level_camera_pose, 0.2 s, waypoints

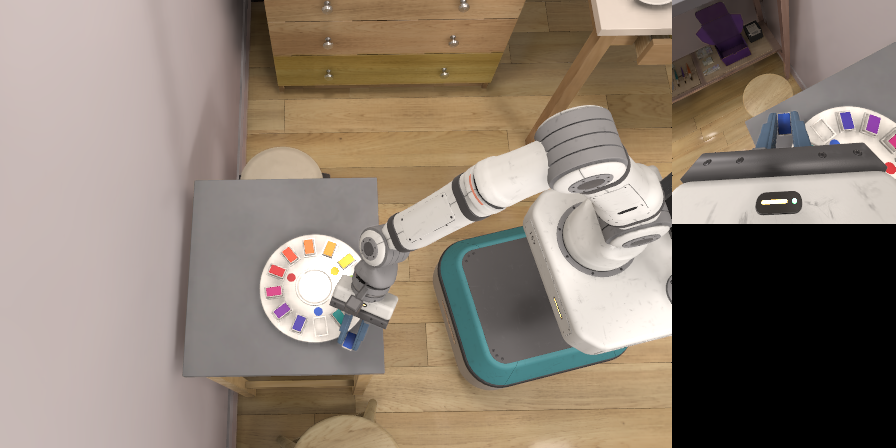R 23 1200 184, -26 75 -61, -92 1 40, 19. Base. Camera 2072, 0 95 33, 100 0 0
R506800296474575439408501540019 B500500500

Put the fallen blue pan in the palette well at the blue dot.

R498800301493575434401501512014
